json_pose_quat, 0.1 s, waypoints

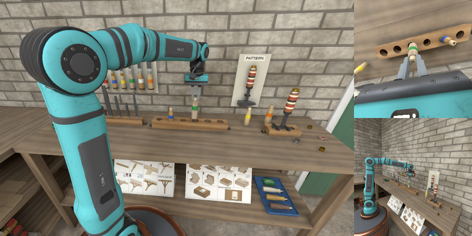R 415 -469 189, 0 1 -100, 41 91 1, 18. Camera -296 -140 507, 83 -26 -49, -31 -95 -1
{"arm": {"position": [0.415, -0.469, 0.189], "rotation": [0.000, -0.208, -0.978, -0.004], "gripper": 0.018}}

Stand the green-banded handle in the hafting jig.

{"arm": {"position": [0.416, -0.476, 0.189], "rotation": [-0.001, -0.205, -0.979, -0.001], "gripper": 0.000}}
